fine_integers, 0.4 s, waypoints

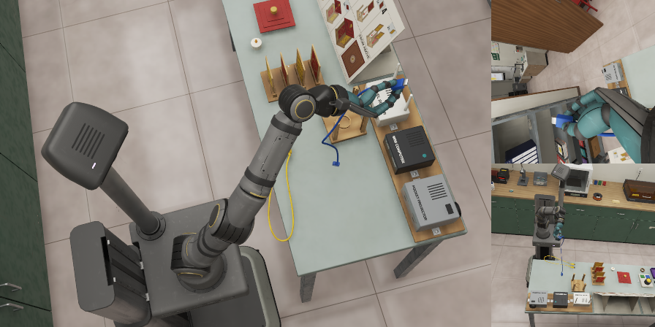R 595 146 633, 93 32 19, 33 -45 -83, 7, tips 12 29 104, 20 48 106, 5 49 106. Base. Camera 234 -358 1705, 2 37 -93, 97 -24 -8
59532,14616,63275,-14589,5195,-14775,705,1245,2903,10412,2008,4819,10558,514,4917,10556,0,0,0

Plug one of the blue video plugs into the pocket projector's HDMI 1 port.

59564,14423,63315,-14468,5345,-14804,0,1373,3912,10109,1917,4315,10378,479,4330,10278,3,-7,1
